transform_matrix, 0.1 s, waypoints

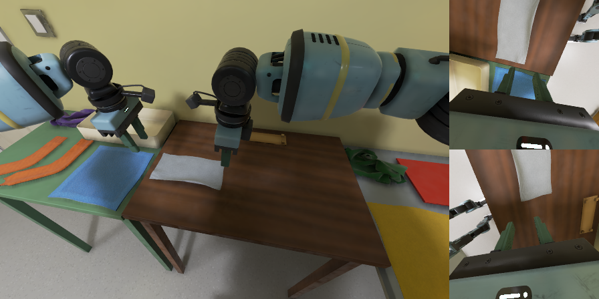R 505 -6 1006, 12 7 -99, 98 -16 10, 42. L 552 232 1006, 8 -10 -99, -98 18 -10, 38. Base. Head 0 45. Camera 185 0 1337, 71 0 -70, 0 -100 0
right matrix: 0.157 0.981 0.117 0.505 0.984 -0.165 0.066 -0.006 0.084 0.105 -0.991 1.006; gripper: 0.042
left matrix: -0.186 -0.979 0.084 0.552 -0.979 0.177 -0.102 0.232 0.085 -0.101 -0.991 1.006; gripper: 0.038
base: 0.000 0.000 0.000
head: 0.000 0.779

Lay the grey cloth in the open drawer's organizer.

right matrix: 0.140 0.983 0.117 0.518 0.987 -0.149 0.065 0.011 0.082 0.106 -0.991 0.916
left matrix: -0.187 -0.979 0.084 0.560 -0.979 0.179 -0.100 0.238 0.083 -0.101 -0.991 0.915; gripper: 0.042
base: 0.000 0.000 0.001
head: 0.005 0.771
